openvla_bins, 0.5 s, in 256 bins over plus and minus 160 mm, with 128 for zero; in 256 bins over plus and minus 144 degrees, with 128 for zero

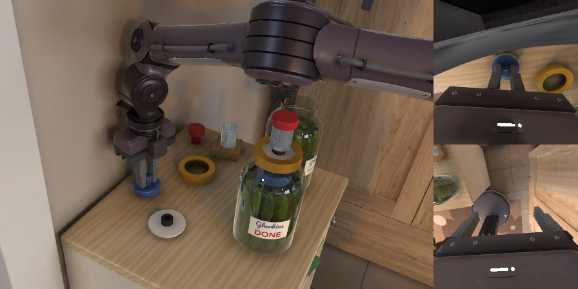R 350 -325 988, -8 81 59, 52 -47 71, 110. L -141 67 895, -8 82 57, 69 -37 62, 17. Base. Camera 609, 8 -82 -57

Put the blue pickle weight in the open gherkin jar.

128 128 128 128 128 128 255 142 100 111 128 128 128 1 128 128 128
